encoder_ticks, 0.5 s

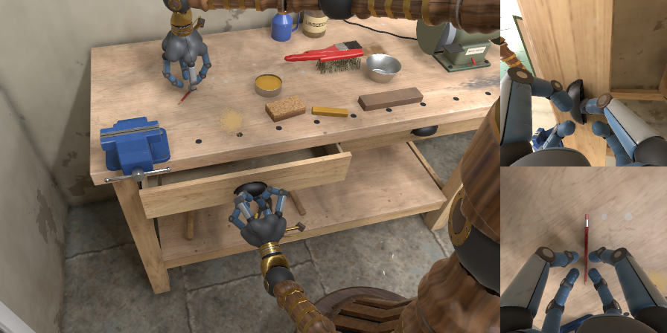R joints 25 71 -79 50 64 -85 -118, 889 -268 199, 4 -6 -100, -80 60 -7, 34, tips 0 -27 178, 26 0 179, 0 27 179, -26 0 179. L joints -72 -9 33 66 -5 44 49, 559 -111 32, 70 -68 21, -34 -57 -75, 1, tips 0 -13 162, 34 0 132, 0 -34 132, -34 0 132. Torso joints 416. Camera 208 533 969, 32 -58 -75, -86 -51 2
2334,2851,1147,2621,2778,1086,701,34,0,-27,178,26,0,179,0,27,179,-26,0,179,1223,1948,2421,2800,1994,2547,2604,1,0,-13,162,34,0,132,0,-34,132,-34,0,132,416

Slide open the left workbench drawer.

2333,2851,1148,2618,2778,1087,699,34,0,-27,178,26,0,179,0,27,179,-26,0,179,1296,1789,2278,2918,2118,2586,2531,0,0,-14,160,34,0,132,0,-34,133,-34,0,132,417
